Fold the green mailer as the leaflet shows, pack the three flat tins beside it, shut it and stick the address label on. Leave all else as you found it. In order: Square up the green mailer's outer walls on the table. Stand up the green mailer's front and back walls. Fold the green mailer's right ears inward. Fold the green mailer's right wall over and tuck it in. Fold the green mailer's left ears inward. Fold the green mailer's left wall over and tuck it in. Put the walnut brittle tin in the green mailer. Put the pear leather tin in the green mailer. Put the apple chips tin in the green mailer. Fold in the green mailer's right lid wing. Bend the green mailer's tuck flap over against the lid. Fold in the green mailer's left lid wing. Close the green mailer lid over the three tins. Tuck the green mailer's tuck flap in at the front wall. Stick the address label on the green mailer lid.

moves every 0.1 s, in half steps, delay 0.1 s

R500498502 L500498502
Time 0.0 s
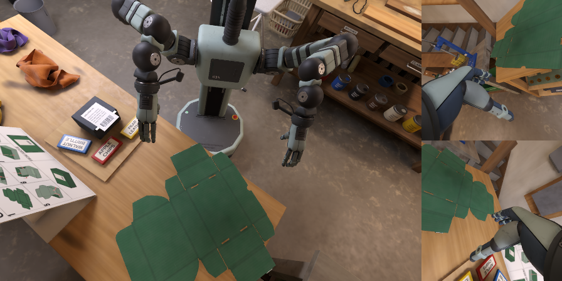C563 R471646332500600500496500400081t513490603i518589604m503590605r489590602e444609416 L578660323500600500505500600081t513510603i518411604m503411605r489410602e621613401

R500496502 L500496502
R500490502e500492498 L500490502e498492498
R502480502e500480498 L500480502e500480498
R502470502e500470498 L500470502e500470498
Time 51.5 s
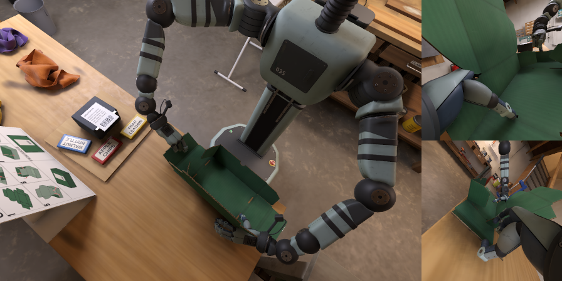C563 R489688334524594477569467436028t513512590i513568592m505537562r492534556e471607412 L535694271459567562591536521081t519511602i517412605m503411605r489410602e626635282

R531488476
R529494477
R525496481t499499500
R517498489
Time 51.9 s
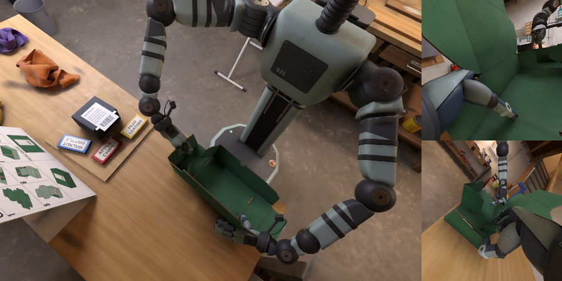C563 R494684330525594477570466437024t512516589i513568592m505537562r492534556e471606412 L535694271459567562591537521081t518510602i517412605m503411605r489410602e626635282

R496510504t500496501
R477520519t500496501
R469528528500500500500t500496501
R471528529500502504500t499496501
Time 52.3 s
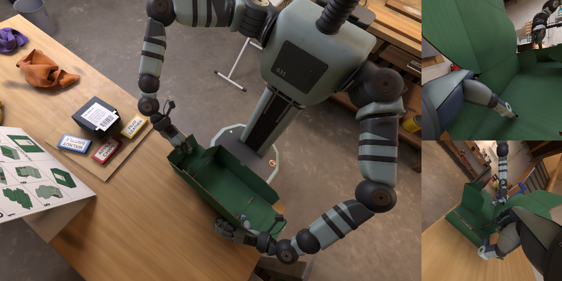C563 R491686333525594477570466437028t513512590i513568592m505537562r492534556e471606413 L535694271459567562591536521081t519510602i517412605m503411605r489410602e626635281

R473514527499504518500
R475496527499504526500t500499500
R485490517499502518500t501501500
hold
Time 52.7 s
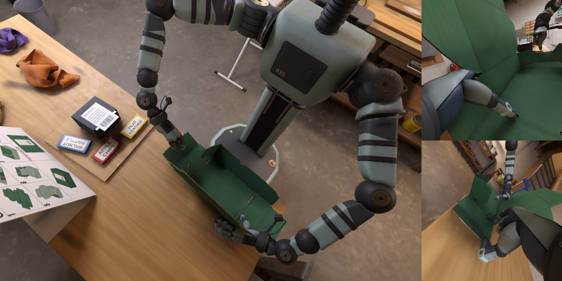C563 R486687337512596476572475435030t513510591i513568592m505537562r492534556e471603417 L535694271459567562591536521081t519510602i517412605m503411605r489410602e626634281

R500500502500500502500
hold
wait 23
Rt501498505i500504506m500500507r500499502
Rt502491511i501512512m499508525r500498516
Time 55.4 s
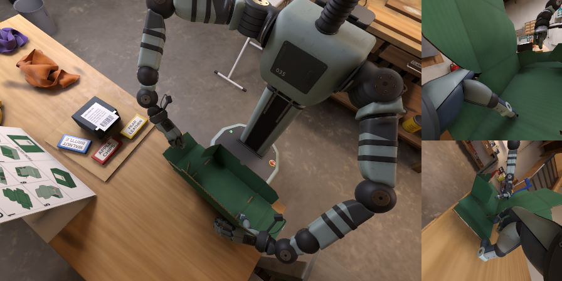C563 R485687337511596476572476435029t513511591i513568592m505537562r492534556e471603418 L535694272459567562591536521081t520510602i517412605m503411605r489410602e626635281

Rt501484513i502518512m498531540r498516539
Rt498481508i504516507m498551535r498544544
Rt499487503i504507502m499540520r498556530
Rt499494500i503503500m500525503r500544510
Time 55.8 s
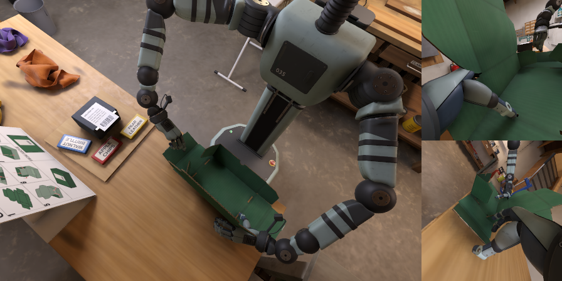C563 R485687337511596476572476435065t514496604i515586604m503561602r490545592e471603418 L535694272459567562591536521081t520510602i517412605m503411605r489410602e626635281

Rt500498499m500511499r500519499
Rr500508499
R500492500
R498460502502500502500
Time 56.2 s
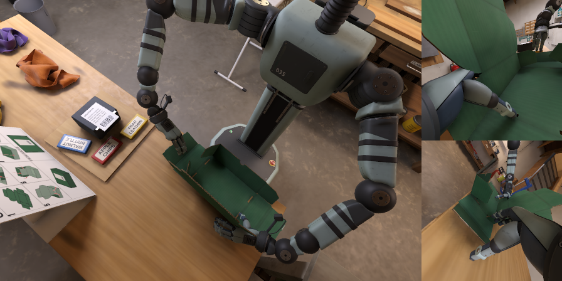C563 R485687337511596476572476435081t513490603i518589604m503589605r490589602e471603418 L535694272459567562591536521081t520510602i517412605m503411605r489410602e626635281

R494426506506502502500
R492402506508502504500e507452526
R500396502508502504500 L502510504
R523410483508502506500
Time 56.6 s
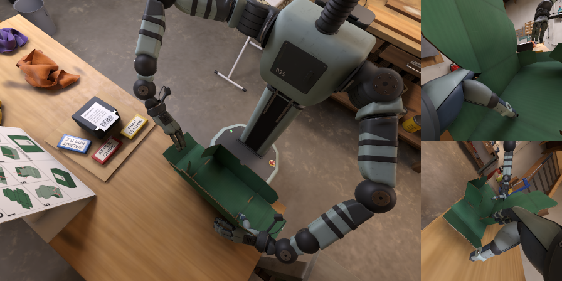C563 R484674338509597479572479434081t513490603i518589604m503589605r489590602e472596422 L535694272459567562591536521081t520510602i517412605m503411605r489410602e626634281

R548438462510502506500
R571466442512502507500
R586488430510502506500
R590498428510502506500
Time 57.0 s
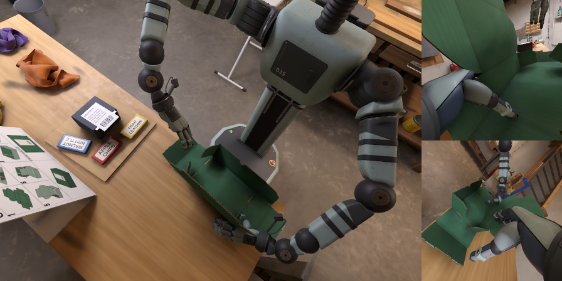C563 R493660331504599485572487432081t513490603i518589604m503589605r489590602e474587417 L535694272459567562591536521081t520510602i517412605m503411605r489410602e626635282

R590498428510502506500e519486403
R590496428508502506500
R586504432508502504500
R571532446506502504500
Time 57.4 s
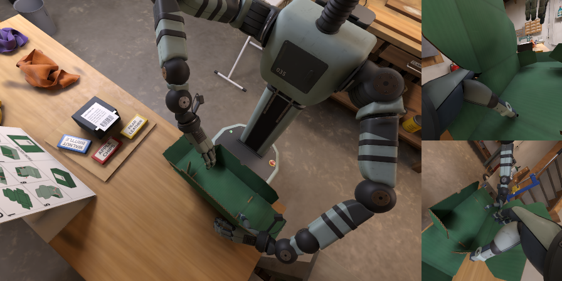C563 R511660316499600493571496430081t513490603i518589604m503589605r489590602e478583397 L535694271459567562591536521081t520510602i517412605m503411605r489410602e626634282

R550562460504502504500
R523590481502500502500
R506606496e500570466
R498610504
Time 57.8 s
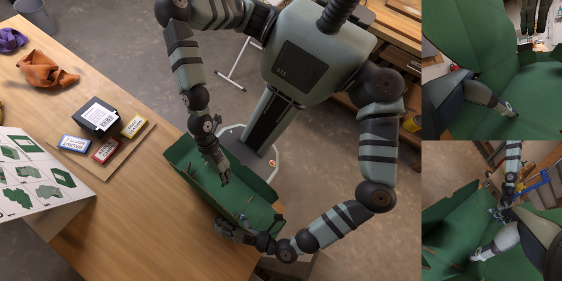C563 R523674307496600497571501429081t513490603i518589604m503589605r489590602e483591380 L535694271459567562591536521081t520509602i517412605m503411605r489410602e626634282

R498604504
R500580502
R500556502
R500538502
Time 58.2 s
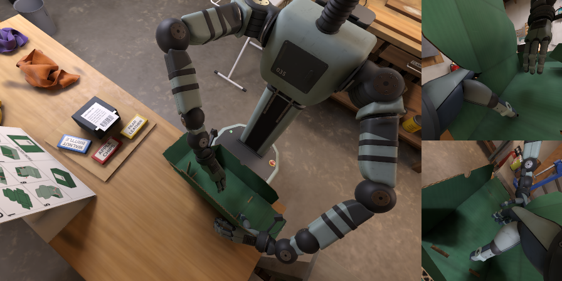C563 R522694307496600497571500429081t513490603i518589604m503589605r489590602e484603376 L535694271459567562591536521081t520510602i517412605m503411605r489410602e626634282

R498528504
hold
R498510504
Rm500501501
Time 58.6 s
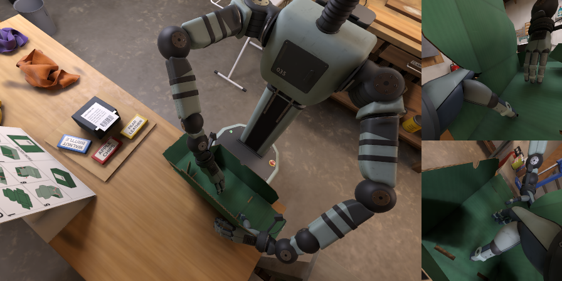C563 R522697307497600495571499429081t513490603i518589604m503589604r489590602e484605376 L535694272459567562591536521081t520509602i517412605m503411605r489410602e626634282

hold
hold
R498510504 L504504500
R498512504m500502501 L508500498
R494512506 L508498496
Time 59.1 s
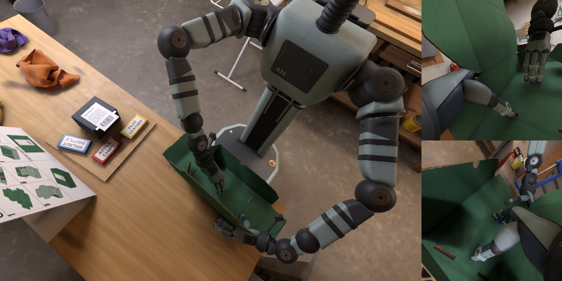C563 R522697307498600495571498430081t513490603i518589604m504589605r489590602e484605376 L535694272459567562591536521081t519508603i517412605m503411605r489410602e626634282

R488512507t499500500m499502502 L506496496
R477512511504498502500 L504494500e510506503
R465512512504496504500m498499502 L502492504
R457512516504496504500m497496502 L498490508498498500500
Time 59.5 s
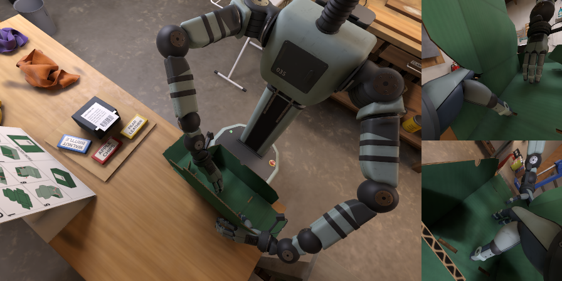C563 R519698308498600495572498431081t514491603i518589604m505596605r489590602e483605377 L536693272458566562590537521081t514505603i517412605m503411605r489410602e629635282

R451510518504496502500m497493501 L496488510
R453510520504496502500t499499499m498490502 L489488513t501503500
R457510518504496502500t499499499m498488502 L487492515500498502500t501504500
R467510514m499488502 L487496511t502504500
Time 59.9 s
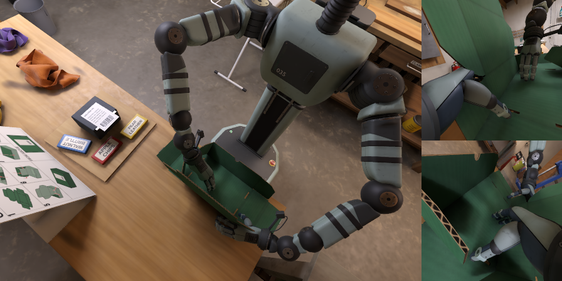C563 R512698310498600495575498434081t513490603i518590604m503596604r489590602e481604379 L535691273458567561590537522081t512507603i517412605m503411605r489410602e630634281

R477510511t500501500m499487502 L490498507498498500500
R486510509t500503501i500499500m499486502 Lt500501500
Rm500487502 Lt498501500
Rt501503501m500487502
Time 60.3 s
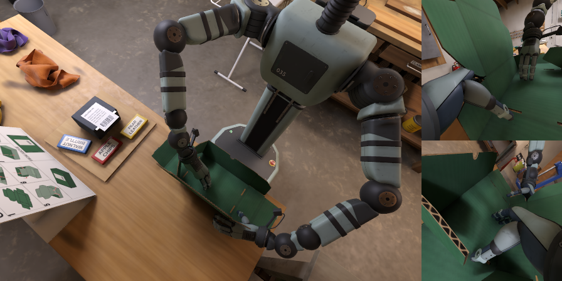C563 R509698311498600494575498434081t512490602i518589604m502592604r489590602e481604381 L533691274457567561590537523081t512510603i517412605m503411605r489410602e630634281

Rt501504501m500487502
Rt501505501m501487502 Lt501500500
Rt502506501m501486502 L502498502500498500500
R496514508 L514498505500496500500
R496516508t501504501m501487503 L528498507500494500500
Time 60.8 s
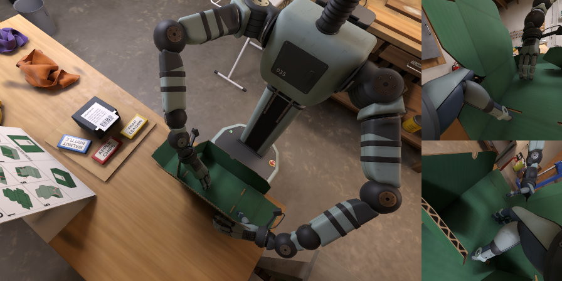C563 R509698311498600495575498434081t513492603i518589604m503591604r489590602e481604381 L533691274457567561590537523081t512510603i517412605m503411605r489410602e630634281

Rt501503501m500487503 L534500508500494500500
L530504508500494500500
L518512507
Rt500502500m500487502 L508518506498498500500i501499500
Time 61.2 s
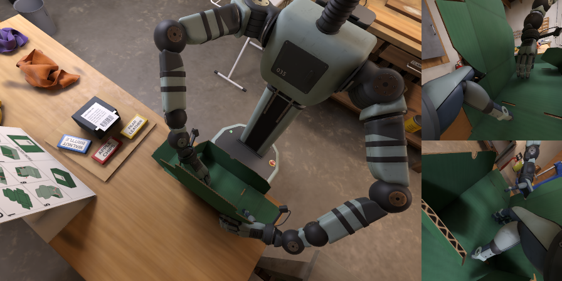C563 R509697310498600494575498434081t513493603i518589604m503590605r489590602e481604381 L539691275454566559589537527081t513510603i517411604m503411605r489410602e637633282

L502516504
Rm500488502
Rt500502500 L502510506i500502501
Lt498501500i500503501
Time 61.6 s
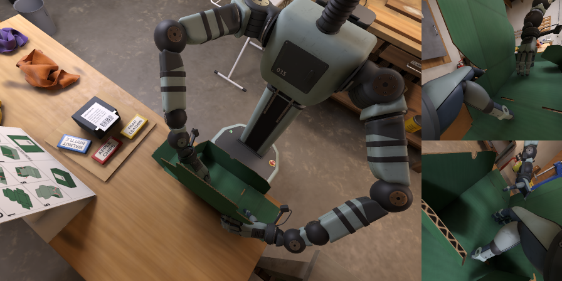C563 R509697310498600494575497434081t513492603i518589604m503589605r489590602e481604381 L540693275453567558588538527081t514510603i518408603m503411605r489410602e638634282

hold
R496512510 Lt497502499i500504501
R499486510e498488504 Li500503501
R506454508506498502500e498466508 L500512508
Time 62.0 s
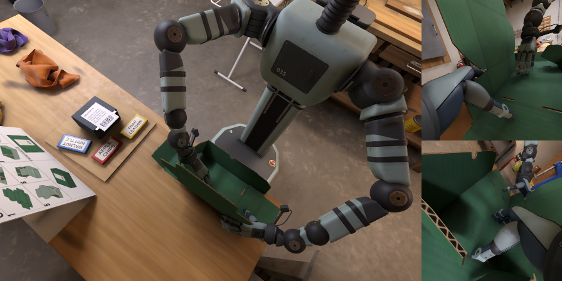C563 R509697310498600494575497434081t513492603i518589604m503590605r489590602e481604381 L540693275454567558589538527081t515509604i518410604m503411605r489410602e638634282

R512418503502496502500t499497501m500496501e499446510 Lt495502498
R516398501t499496500m500508499e501436514 L503510510t494501499i499503501
R518394501500498500500m500511498e503436516
R516396501e505440518 Lt496500500
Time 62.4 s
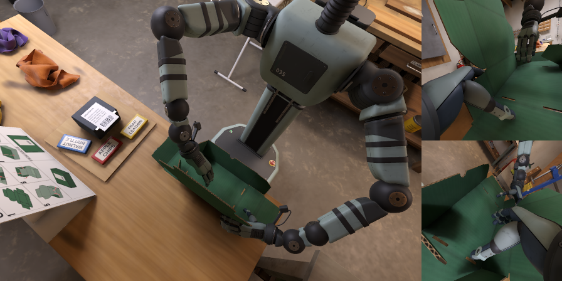C563 R511680311497600496576500435081t513491603i518589604m503583607r489590602e480591385 L540693275454567558589537528081t516510603i517410604m503411605r489410602e638634282

R508400504500498500500t500499500e505444522 Lt495499500
R497406514498500500500 Lt494499500
R464438534492504496500m500501500 Lt491498500i501503501
R431474555486510493500 Lt491497499
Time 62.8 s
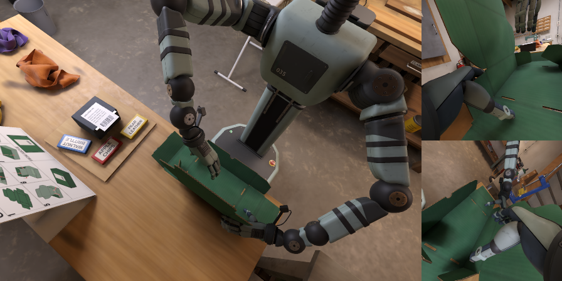C563 R512660313497600494577499436081t512489603i518589604m503589605r489590602e479581394 L540693275454567558589537528081t516510603i517411604m503411605r489410602e637634282

R413494566484514493500 Lt490497499i501504501
R411498566484514493500 Li500504501
R413498564482514493500e481534599 Lt493495500i500505501
R415498564482514493500e489536596 Lt491495500i500506502
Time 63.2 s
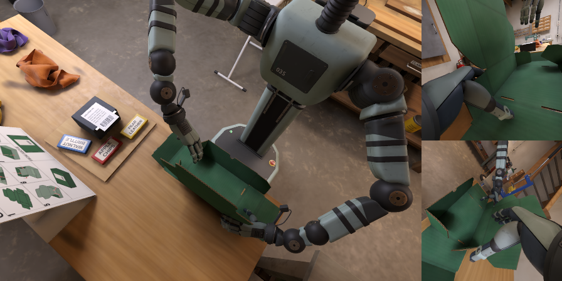C563 R494658325501598483570487430081t512489603i518589604m503590605r489590602e474586416 L540693275454567558589537528081t515509603i517414605m503411605r489410602e638634282

R415498564484514493500e496536588 Lt494496500i501507502
R415496562484514493500 Lt492497500i501508502
R425498554486512493500 Lt495498500i501506501
R444498543490508496500 Lt495498500i500504501
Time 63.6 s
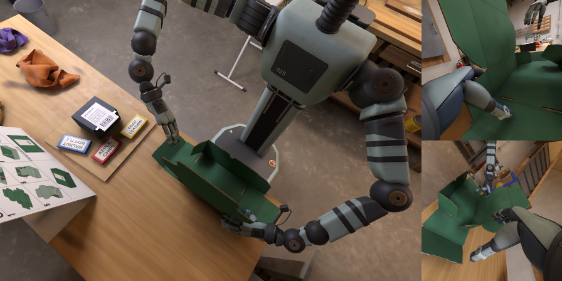C563 R476658338504595470561474425081t512489603i518589604m503590605r489590602e474593434 L540693275454567558589537528081t515508603i518417606m503411605r489410602e638634282

R469498524494504498500 L502510506500500502500t494497500
Lt494498500i500504501
hold
hold
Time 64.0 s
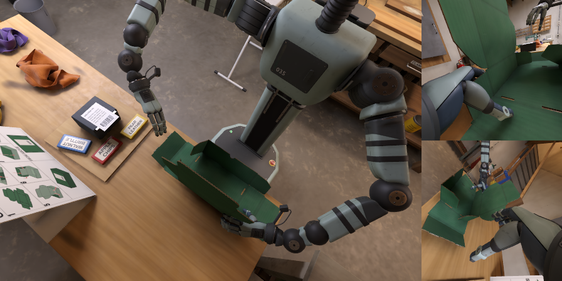C563 R470658342505594466559470425081t512489603i518589604m503590605r489590602e474594437 L540693275454567558589537528081t515507603i518417606m503411605r489410602e637634282

hold
hold
R502502500 Li500504501
R506524498496494498500
R510550497492486496500
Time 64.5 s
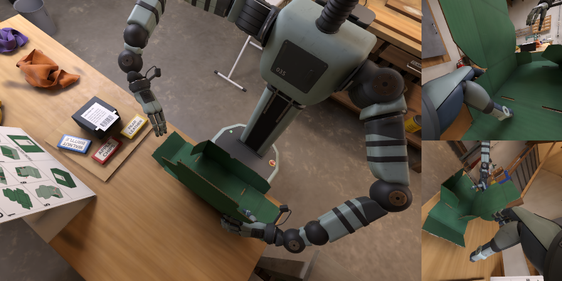C563 R470658342505594466559470425081t512489603i518589604m503590605r489590602e474594436 L540693275454567558589537528080t515507603i517418606m503411605r489410602e637634282

R512564495488482495500 Li500505501
R512566493488482497500
R514566493488482497500
R514564493488482495500
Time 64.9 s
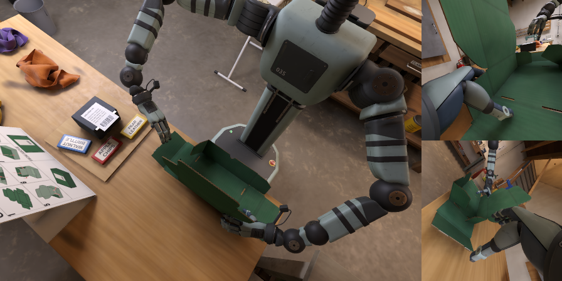C563 R473673340513590459568462437081t512489603i518589604m503590605r489590602e472601428 L540693275454567558589537528080t515507603i517419606m503411605r489410602e637634282

R514564495488482495500
R514564495488482495500
R516560491490484496500 Li500503500
R523550487492488498500
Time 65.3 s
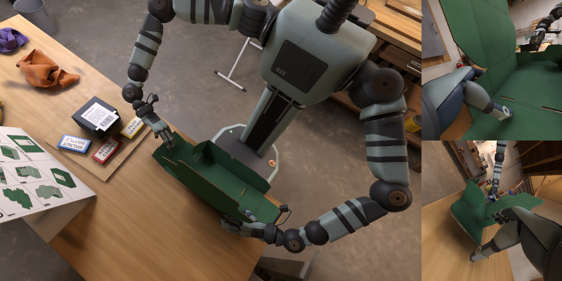C563 R476685338521587455573455449081t512489603i518589604m503590605r489590602e471609421 L540693275454567558589537528080t515507603i517419606m503411605r489410602e638634282

R533528480494492500500 Li501503501
R541508472 Li501504501
R548486466 Li501505501
R550474466502502502500e498484494 Li501504500
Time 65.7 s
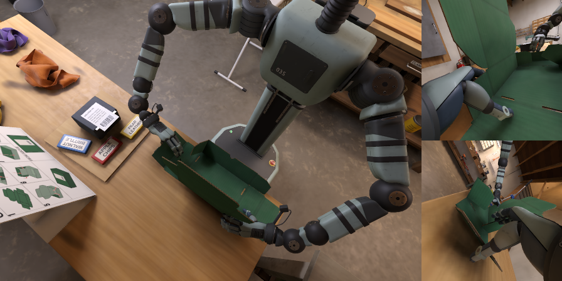C563 R484689332524585453575453454081t512488603i518589604m503590605r489590602e471614414 L540693275454567558589537528080t515507603i517419606m503411605r489410602e638634282

R552460465506502506500 Li500504501
R554448463506502508500
R556442461504502506500t501502501
R558444461504502502500 Lt493498500i501504501
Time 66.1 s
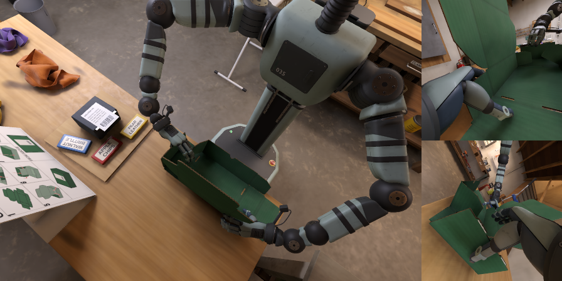C563 R493681326520587456576458451081t512487602i518589604m503590605r489590602e471608413 L540693275454567558589537528080t515507603i517419606m503411605r489410602e638634282

R562452457 Li501503500
R564466455t499508503 Li502502500
R560480457498500500500t500508503
R552490465t500506502 Li501502501
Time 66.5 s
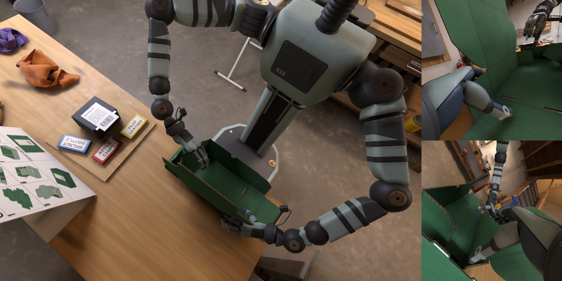C563 R506673317519588457577459450081t513489603i518589604m503590605r489590602e471603408 L540693275454567558589537528079t516507603i517420606m503411605r489410602e638634282

R531496482t499500500 Lt492498499i501503501
R508498498t500498499
R473494521496498496500 Li501502500
R444490541494498492500e492512546
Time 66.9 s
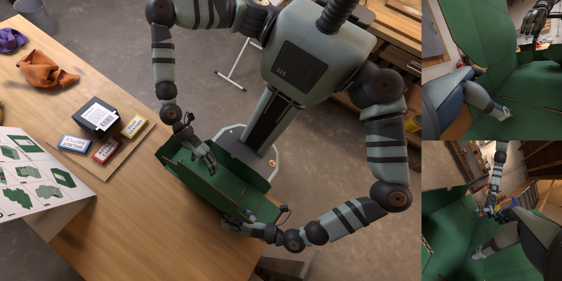C563 R510672314520587456576458451081t513491603i518589604m503590605r489590602e472602405 L540693275454567559589537528079t516507602i518419606m503411605r489410602e638634282

R425488556492498492500e493510564
R421490562495500490500e495512562 Li500503501
R424494568503516486500
R430498575515534483500 Li500504501
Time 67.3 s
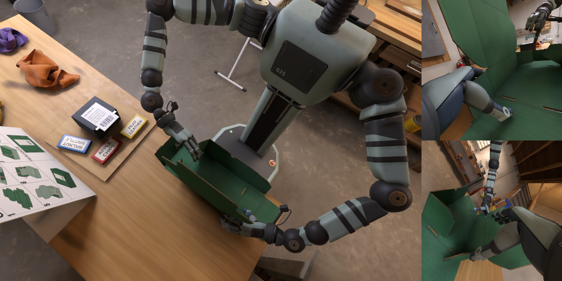C563 R495670325525584453573451452081t513490603i518589604m503590605r489590602e471604416 L540693275454567558589536528079t516507602i518419606m503411605r489410602e638634282

R440498577521546481500 Li500503500
R446498575525552479500 Lt492498500i500502500
R454502570529554477500 Li501500500
R461504560533552478500 Lt492499500i501500500
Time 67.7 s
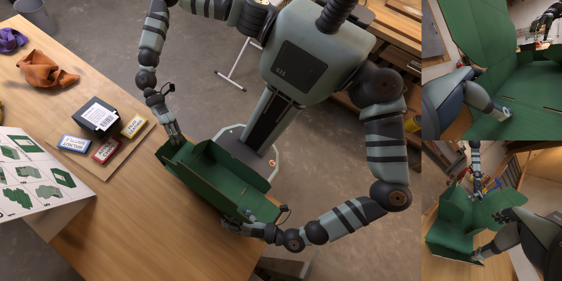C563 R482670342523589460539454420081t513490603i518589604m503590605r489590602e474604440 L540693275454567558589537528079t515506603i517419606m503411605r489410602e638634282

R476508549535550478500
R488512537537548478500
R499520528539544476500 Li500502500
R507530522539542476500
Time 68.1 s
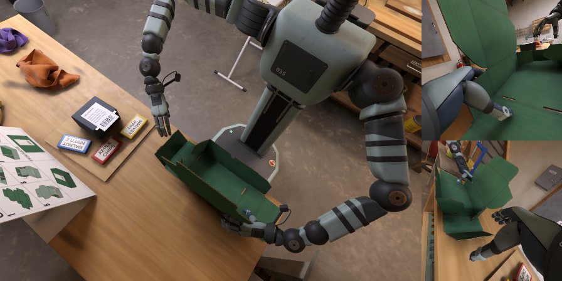C563 R478672351526593474506471404081t513490603i518589604m503590605r489590602e477605448 L540693275454567558589536528079t515506603i517419606m503411605r489410602e638634282

R517546511535534478500 Li501502501
R522556503529524481500 Lt491499500i501502501
R516540499517514489500 Li501503501
L502508504i501504501
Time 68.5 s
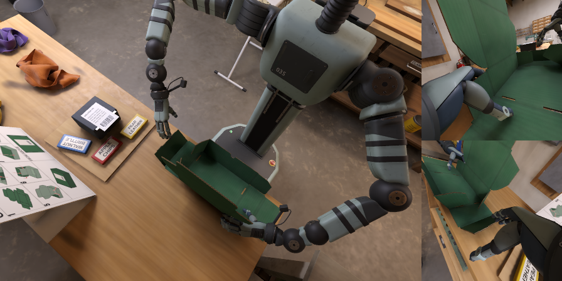C563 R482683353536593490481497402081t513490603i518589604m503590605r489590602e475604443 L540693275454567559589536528079t515507603i517419606m503411605r489410602e638634282

hold
hold
Li501502500
R500498498498496502500t499507501i500494501m500498500r500498500
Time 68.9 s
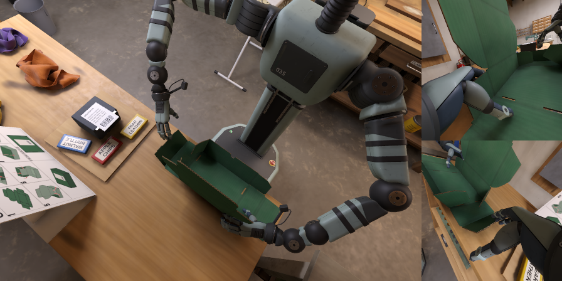C563 R482683353537593490480497402081t513490603i518589604m503590605r489590602e475604443 L540693275454567558589537528079t515506603i517420606m503411605r489410602e638634282

R494494494488484509500t499510501i500490501m500495500r500494500 L502510504
R489488487477470517500m500491500r500491500
R485486483471464519500t500507500i500493500m500489500r500490500
R483486479471462521500t500506500i500494500m500489500r500490500
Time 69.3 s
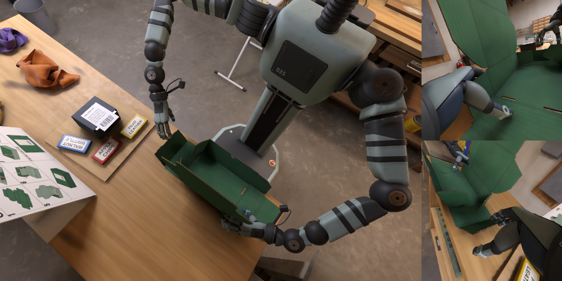C563 R480681351531594484496485401070t512499604i518579605m503583605r490583602e475604443 L540693275454567559589536528078t515506603i518420606m503411605r489410602e637634282

R481488479471462521500t501513501i500492501m500498501e493510480 Lt490499499
R479488477469462520500t500503500i500497500m500499500r500501500
R479488477469464518500m500498500r500499500
R479488475471464519500 L502510504i500503501
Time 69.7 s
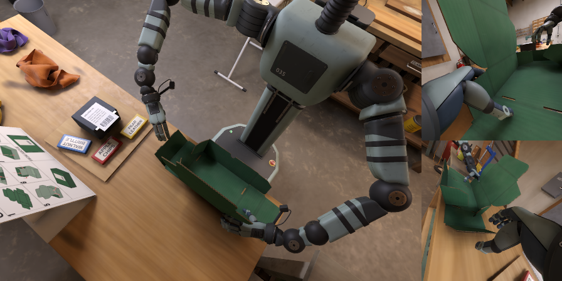C563 R475679346523593470526465410055t513507605i518573605m503578606r490577603e474605439 L540693275454567559589536528079t515506603i518420606m503411605r489410602e638634282

R485496477471462519500t500498500i500501500
R495502482471460519500
R507512486473460517500r500499500
R519520489475458515500
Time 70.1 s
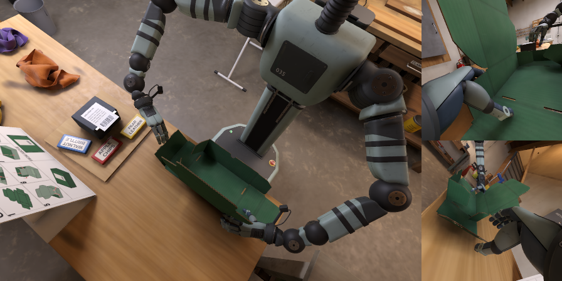C563 R473679341522587456557452433057t513504604i518574605m503575605r490575602e472608429 L540693275454567559589537528079t516507603i517420606m503411605r489410602e638634282

R531534490479460511500
R537546488482468509500
R535554486488480503500
R531550484494492498500 Li501502500
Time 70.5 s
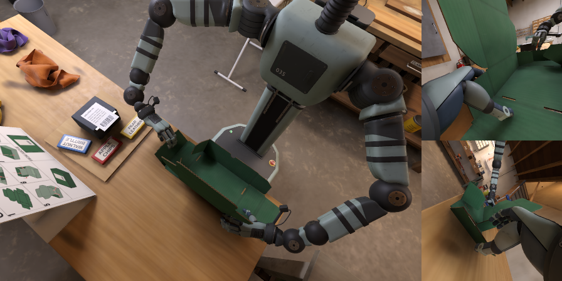C563 R479686338527583451573449455057t513504604i518574605m503575605r490575602e471613421 L540693275454567559589537528079t516507603i517420606m503411605r489410602e638634282

R531534482
R531514480
R529502479 Li500501500
R531500480
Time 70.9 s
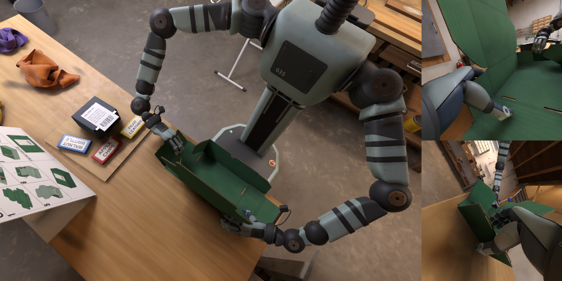C563 R485692334529582450573448457057t513504604i518574605m503575605r490575602e472619415 L540693275454567559589536528079t516507603i518420606m503411605r489410602e638634282

R529498481
R525492483 Li501502501
R521484487 Li501503501
R519472487
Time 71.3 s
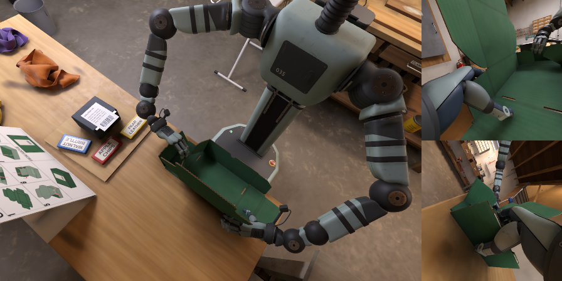C563 R490691330529582450573448456061t512501604i518574605m503575605r490574602e472617413 L540693275454567559589536528079t516507603i517419606m503411605r489410602e638634282

R523462485500502502500e498478506
R527454481502502504500t500506501e498472504
R535450476504502506500t500508501e498466498
R544452470506502508500t500509501
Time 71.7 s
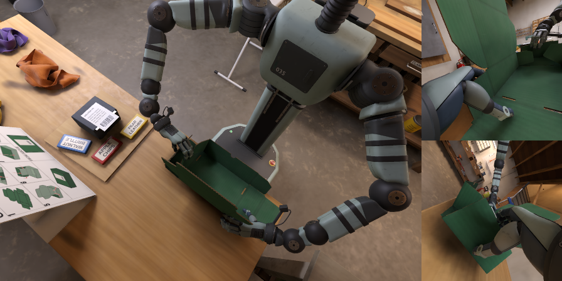C563 R494684328526583451574450454064t513498604i518574605m503574605r490574602e471613414 L540693275454567558589536528079t516507603i517420606m503411605r489410602e637634282

R552456463506500508500t500513501
R554464463506500506500t501512500
R554474463506502506500t501510500
R548484466506502506500 L502510506i501502500
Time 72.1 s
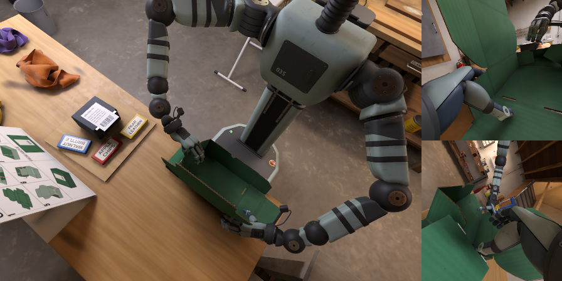C563 R505675319520587455576457451053t513509604i518574605m503574605r490574602e471604409 L540693275454567559589536528079t516507603i517420606m503411605r489410602e637634282

R529492479504502504500t500497500
Rt500494500
hold
Li500502501
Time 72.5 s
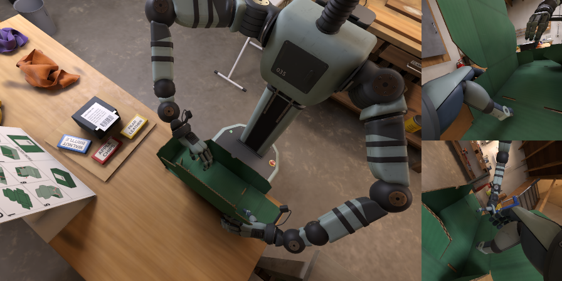C563 R509674317518588457577460450056t513506605i518574605m503574605r490574602e472603406 L540693275454567559589536528079t516506603i518420606m503411605r489410602e637634282

hold
Li500503501
R492492510498500498500t500497500i500503500m500503500r500503500
R469478524494498492500t500493500i500506500m500506500r500506500
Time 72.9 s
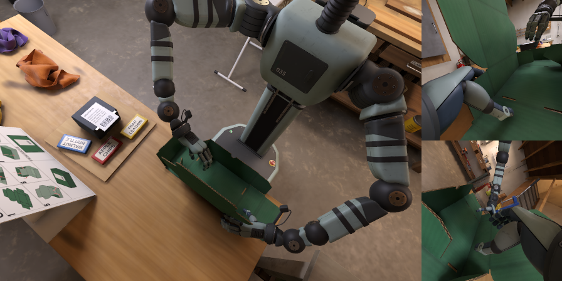C563 R508674317519588456576459450058t513505605i518575605m503575605r490575602e472603407 L540693275454567559589536528079t516507603i517420606m503411605r489410602e637634282

R446472541491498488500t500490500i500509500m500509500r500509500 Li500502500
R431480557493502488500t500489499i500508500m500511500r500511500
R429490564501512488500t500490499i500509499m500510500r500510500e498512572
R434496571513530485500i500506499 Li501501500
